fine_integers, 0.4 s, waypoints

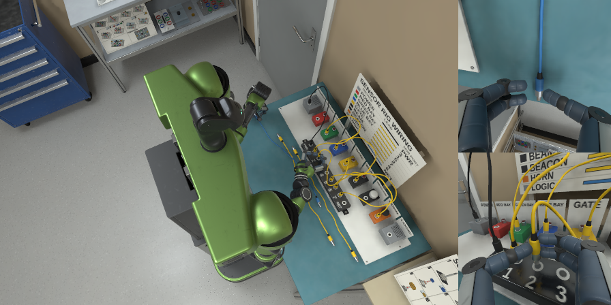R 488 82 927, 92 37 -8, 37 -93 3, 7, tips 0 -11 125, 12 13 130, -12 13 130. L 319 431 875, 22 8 -97, -98 3 -21, 21, tips 0 20 129, 12 -19 130, -12 -18 131. Base. Camera 8 -379 2434, 6 40 -92, 92 -38 -11
48813,8236,92664,-21060,-4360,-19479,712,0,-1114,12511,1151,1304,12978,-1152,1312,13046,31896,43062,87493,-20430,20966,-1432,2131,0,2000,12927,1152,-1880,13047,-1151,-1802,13085,0,0,0

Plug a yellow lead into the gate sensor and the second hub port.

49019,8223,91609,-20745,-4165,-19675,0,0,11,11884,1151,-78,12020,-1151,-45,12276,31914,43072,87484,-20433,20968,-1434,2102,0,1910,12932,1151,-1922,13127,-1152,-1790,13100,-3,-5,0
